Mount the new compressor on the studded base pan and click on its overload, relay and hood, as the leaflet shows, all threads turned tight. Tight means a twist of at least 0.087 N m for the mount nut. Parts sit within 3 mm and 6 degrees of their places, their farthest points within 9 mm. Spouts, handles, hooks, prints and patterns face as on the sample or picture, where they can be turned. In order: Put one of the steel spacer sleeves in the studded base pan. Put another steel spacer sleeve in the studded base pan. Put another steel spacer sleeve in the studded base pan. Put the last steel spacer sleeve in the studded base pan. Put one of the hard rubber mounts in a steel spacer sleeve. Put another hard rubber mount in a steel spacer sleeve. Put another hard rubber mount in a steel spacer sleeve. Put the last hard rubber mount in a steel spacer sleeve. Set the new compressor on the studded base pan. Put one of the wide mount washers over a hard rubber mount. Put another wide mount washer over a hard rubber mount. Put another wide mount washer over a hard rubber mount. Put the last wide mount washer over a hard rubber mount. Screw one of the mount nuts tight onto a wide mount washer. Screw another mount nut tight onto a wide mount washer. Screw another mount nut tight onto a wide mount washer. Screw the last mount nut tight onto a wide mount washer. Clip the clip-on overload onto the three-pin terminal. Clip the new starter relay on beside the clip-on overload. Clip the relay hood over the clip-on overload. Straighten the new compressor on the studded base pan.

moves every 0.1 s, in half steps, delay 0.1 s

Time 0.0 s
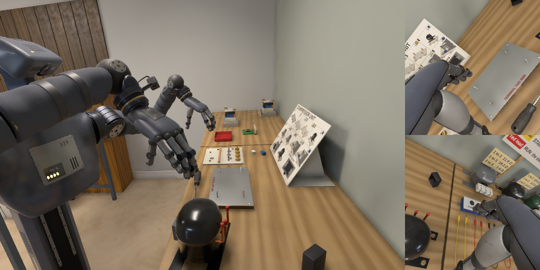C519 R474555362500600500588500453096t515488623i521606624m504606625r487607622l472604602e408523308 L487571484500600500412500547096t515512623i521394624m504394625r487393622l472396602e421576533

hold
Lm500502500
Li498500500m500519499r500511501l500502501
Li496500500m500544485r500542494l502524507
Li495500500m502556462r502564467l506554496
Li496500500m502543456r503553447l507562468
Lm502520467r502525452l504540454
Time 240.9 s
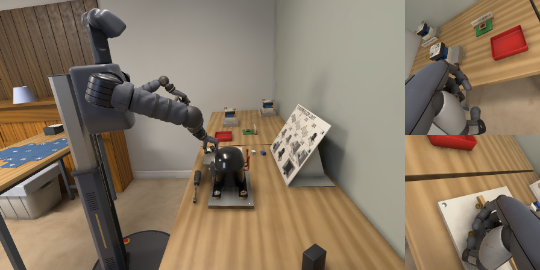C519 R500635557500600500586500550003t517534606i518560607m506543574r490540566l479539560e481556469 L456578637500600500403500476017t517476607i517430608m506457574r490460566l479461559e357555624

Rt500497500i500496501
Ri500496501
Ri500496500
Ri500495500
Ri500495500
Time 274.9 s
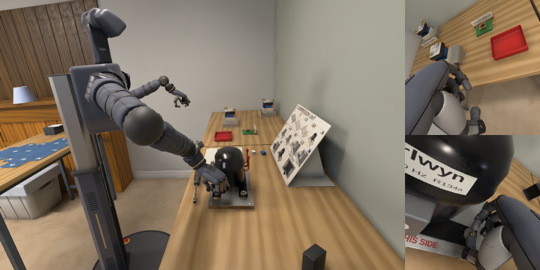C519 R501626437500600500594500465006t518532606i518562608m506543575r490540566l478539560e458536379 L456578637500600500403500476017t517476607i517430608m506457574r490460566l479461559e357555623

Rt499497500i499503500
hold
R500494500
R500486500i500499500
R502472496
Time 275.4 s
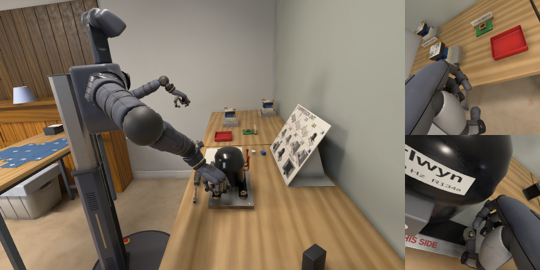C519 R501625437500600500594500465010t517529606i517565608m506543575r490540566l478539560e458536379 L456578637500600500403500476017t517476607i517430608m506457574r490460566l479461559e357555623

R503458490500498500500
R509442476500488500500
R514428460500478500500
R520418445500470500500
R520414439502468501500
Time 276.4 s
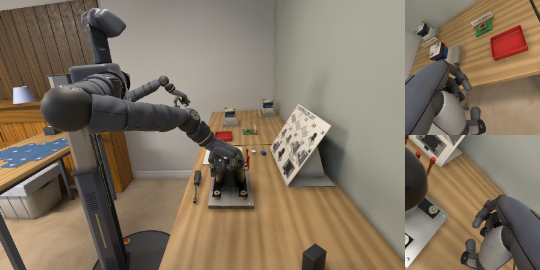C519 R510588413500600500600500509010t517529606i517565608m506543575r490540566l478539560e424519363 L456578637500600500403500476017t517476607i517430608m506457574r490460566l479461559e357555623

R518444449500476500500e469502496
R514458462498482499500
R509474476498488499500
R505488489499494502500
R502496496
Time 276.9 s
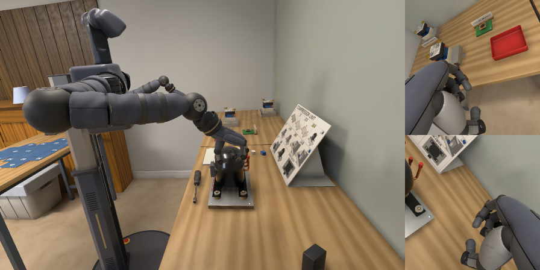C519 R513578404500600500597500523010t517529606i517565608m506543575r490540566l478539560e419519362 L456578637500600500403500476017t517476607i517430608m506457574r490460566l479461559e357555623

R500500500
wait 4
R498500499
hold
hold
hold
B500500498
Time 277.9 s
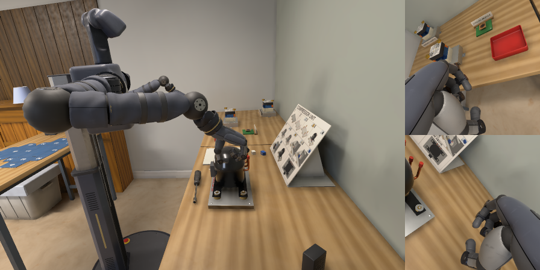C519 R513578404500600500597500523010t517529606i517565608m506543575r490540566l478539560e419519362 L456578637500600500403500476017t517476607i517430608m506457574r490460566l479461559e357555623

B500500488
B500500473
R499500497 L501500498 B500500457
L502498496 B500500446
R497502496 L504498497 B500500436
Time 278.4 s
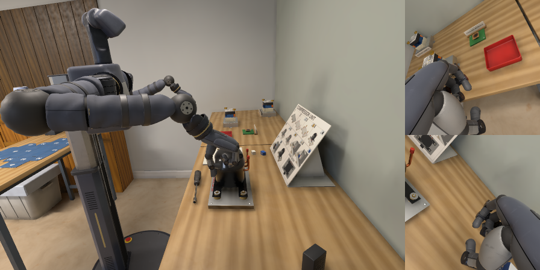C519 R502578390499600500599501512010t517529606i517565608m506543575r490540566l478539560e404519359 L472578627500600500401500487017t517476607i517430608m506457574r490460566l479461559e372555625

B500500430
R498500499 L501500498 B500500426
B500500426
B500500429
B500500436
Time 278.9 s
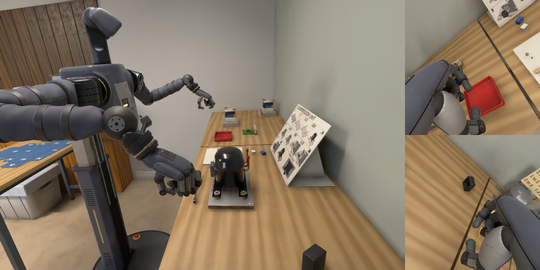C519 R470578361500600500599500486010t517529606i517565608m506543575r490540566l478539560e367519358 L504578598500600500401500514017t517476607i517430608m506457574r490460566l479461559e407555623

L499500502 B500500445
B500500456
B500500470
R503500504 L498500504 B500500486
hold
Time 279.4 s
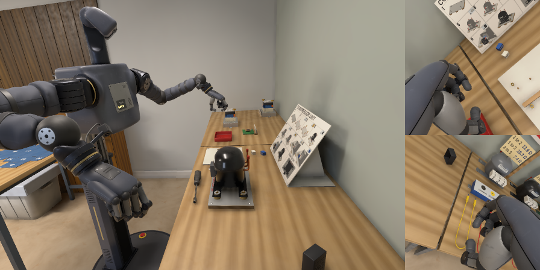C519 R450578350500600500596500472010t517529606i517565608m506543575r490540566l478539560e347519361 L517578580500600500404500528017t517476607i517430608m506457574r490460566l479461559e425555618

hold
R502498501
L500500500
hold
hold
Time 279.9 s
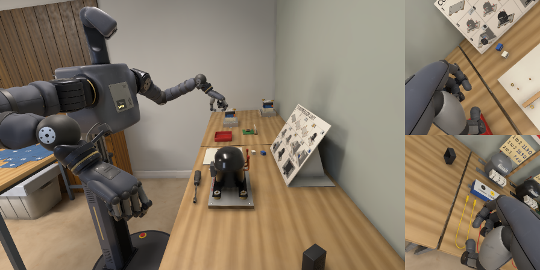C519 R451578350500600500596500472010t517529606i517565608m506543575r490540566l478539560e348519361 L517578580500600500404500528017t517476607i517430608m506457574r490460566l479461559e424555618

hold
L504508497500506500500t500495500i500505500
L508520493500512500500t500493498i501507498m500500499r500500499l500499499
L514534485500522500500t500497500i500503500m500500501r499500500l500499500
L518546480500528500500t500495498i501506498m500500499r500500499
L522552477500532500500t502486494i503513493m500500497r500500498l500500498
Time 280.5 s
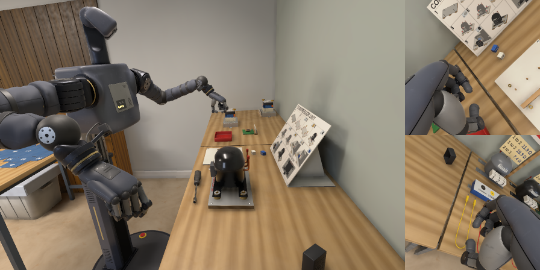C519 R451578350500600500596500472010t517529606i517565608m506543575r490540566l478539560e348519361 L519584578500600500408500539010t517471606i518435607m506457574r490460565l479461559e426554618

L522554477500534500500t500501500i500502500m500500501r500500501l500500501
L518550480498536499500t500504502i499496503m500500502
L515544483499536497500i498491505
L514542485501534498500
L514540485500534500500
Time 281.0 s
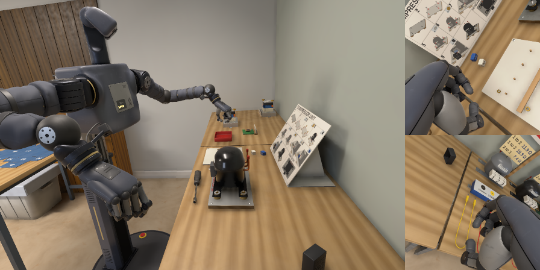C519 R451578350500600500596500472010t517529606i517565608m506543575r490540566l478539560e348519361 L524597573500600500425500566009t517470606i518436608m506457574r490460566l478461560e434554616

L514540485500536500500
L514542485500536500500
L517546484500534500500
L517550484500534500500
L518558480500534500500
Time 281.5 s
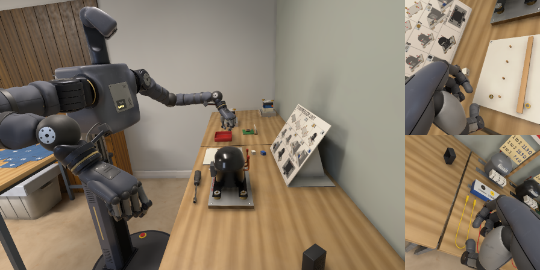C519 R451578350500600500596500472010t517529606i517565608m506543575r490540566l478539560e348519361 L528608569500600500449500586010t517471606i518435608m506457574r490460566l478461560e443561609

L520564476500534500500
L520564476500532500500
L518558480501528498500
L513544486501522498500
L508528493500514500500
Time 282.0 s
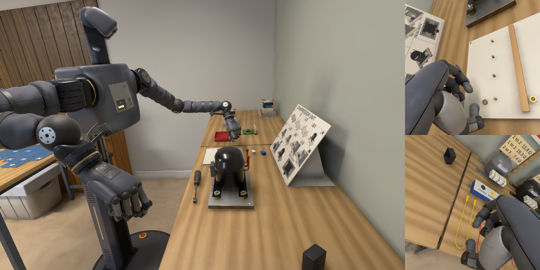C519 R451578350500600500596500472010t517529606i517565608m506543575r490540566l478539560e348519361 L533624563500600500476500597010t517471606i518435608m506457574r490460566l478461560e454569597

L504512497500506500500
hold
L500500500
hold
L500502500
L500510500
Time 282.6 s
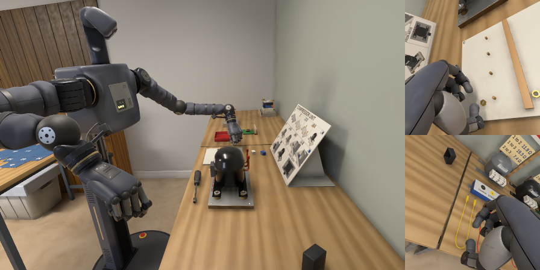C519 R451578350500600500596500472010t517529606i517565608m506543575r490540566l478539560e348519361 L534627563500600500480500598010t517471606i518435608m506457574r490460566l478461560e455569595

L499520502
L499528502
L499534502
L500532500
L500524500
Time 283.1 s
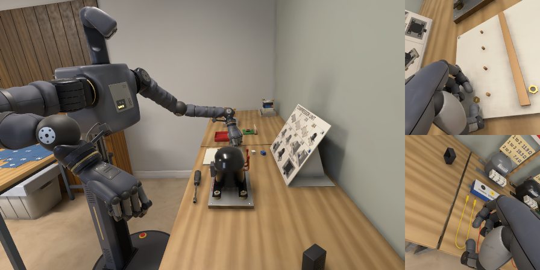C519 R451578350500600500596500472010t517529606i517565608m506543575r490540566l478539560e348519361 L534634563500600500480500598010t517471606i518435608m506457574r490460566l478461560e456571592

L500512500
hold
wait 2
Lt500495500i500504501
hold
L499504502500500500500i500505500
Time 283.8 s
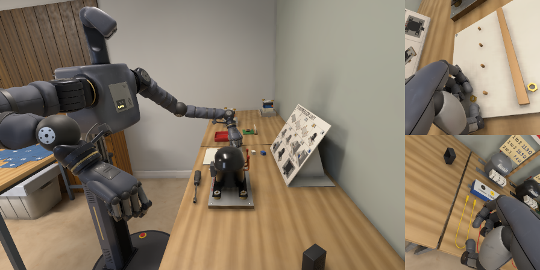C519 R451578350500600500596500472010t517529606i517565608m506543575r490540566l478539560e348519361 L534635563500600500480500598007t517469607i518437608m506457574r490460566l478461560e456572592

L499504502i500505500
Lt500499500i500505500
Lt500499500
Lt500498500i500505500
Lt500501500i500501500
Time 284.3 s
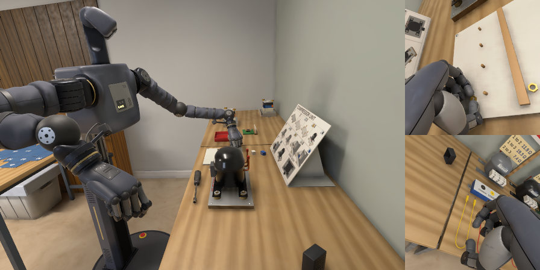C519 R451578350500600500596500472010t517529606i517565608m506543575r490540566l478539560e348519361 L534635563500600500480500598000t517465607i518443608m506457574r490460566l478461560e456572592

Lt500499499i500502499m500500498r500500498l501500499
Lt501498498i501502498m500500497r500500497l501500497
Lt501496498i501504499m500500497
Lm500500497r500500497
Li500503499m500500497r500500497l500500498
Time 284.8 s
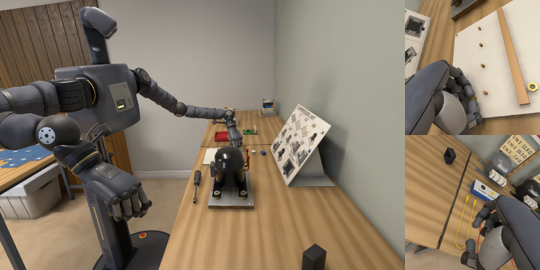C519 R451578350500600500596500472010t517529606i517565608m506543575r490540566l478539560e348519361 L534635563500600500480500598000t518465606i519444607m506457572r490460564l479461557e456572592

Li500503499m500500497l500500498
Lm500500497r500500497l500500498
Lm500500497r500500497l501499498
hold
Lm500500497r500499498l500499498
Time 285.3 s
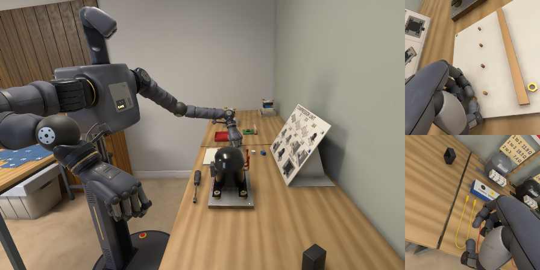C519 R451578350500600500596500472010t517529606i517565608m506543575r490540566l478539560e348519361 L534635563500600500480500598000t518465606i519444607m507456567r490460559l479460554e456572592

L499500502
L499494502
L500488500
L500484500t500496499i501504498m500499500r500499499
L500478500
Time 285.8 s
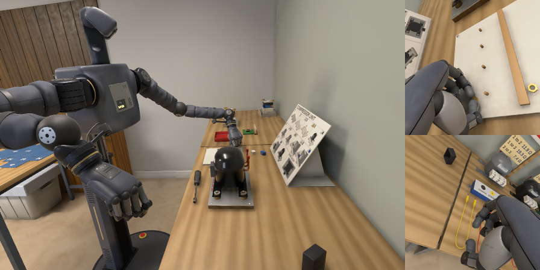C519 R451578350500600500596500472010t517529606i517565608m506543575r490540566l478539560e348519361 L534633563500600500480500598000t518465606i519444608m507456564r490459558l478459553e456571593

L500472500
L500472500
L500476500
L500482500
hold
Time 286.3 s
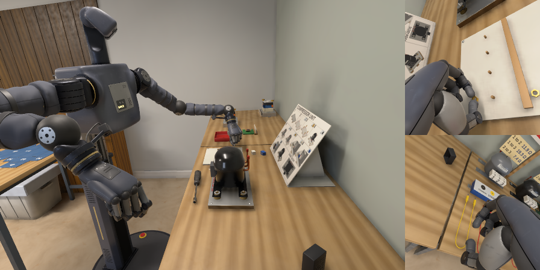C519 R451578350500600500596500472010t517529606i517565608m506543575r490540566l478539560e348519361 L534627563500600500480500598000t518465607i519444608m507456565r490458557l478459553e455569595

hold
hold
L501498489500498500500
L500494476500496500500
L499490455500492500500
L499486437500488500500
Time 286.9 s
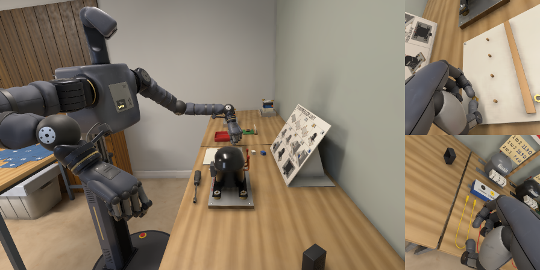C519 R451578350500600500596500472010t517529606i517565608m506543575r490540566l478539560e348519361 L534626559500600500478500597000t518464606i519446607m507456565r490458557l478459553e455570595

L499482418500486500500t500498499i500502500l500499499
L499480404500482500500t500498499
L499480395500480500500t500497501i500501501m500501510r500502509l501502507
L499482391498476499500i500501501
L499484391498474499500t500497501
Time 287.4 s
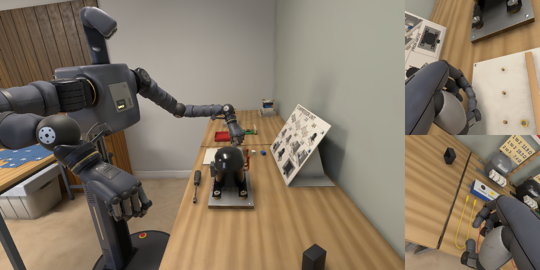C519 R451578350500600500596500472010t517529606i517565608m506543575r490540566l478539560e348519361 L534621536500600500463499593000t518460606i519448607m507457569r490460561l479460555e456575589

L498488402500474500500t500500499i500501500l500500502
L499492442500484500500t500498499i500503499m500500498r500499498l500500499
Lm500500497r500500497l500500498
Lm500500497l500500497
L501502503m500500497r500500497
